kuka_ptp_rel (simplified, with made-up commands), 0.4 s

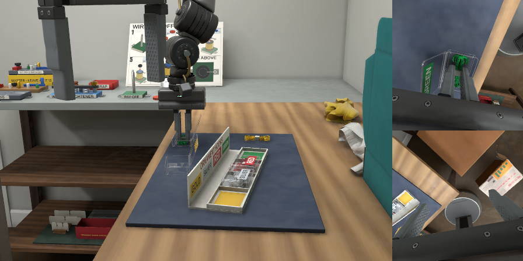R joints 43 -13 -12 68 -3 -113 20, 628 -81 1068, 0 0 -100, 0 -100 0, 110. L joints 50 60 -113 103 -34 -30 -114, 277 415 825, -1 0 -100, -82 -57 0, 11. Torso joints 945. Camera 987 -378 1138, -62 74 -27, 77 64 -2

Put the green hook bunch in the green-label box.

L: PTP_REL {A1 0.06, A2 -0.03, A3 0.00, A4 0.00, A5 -0.15, A6 0.04, A7 0.08}
L: GRIP(26.1)
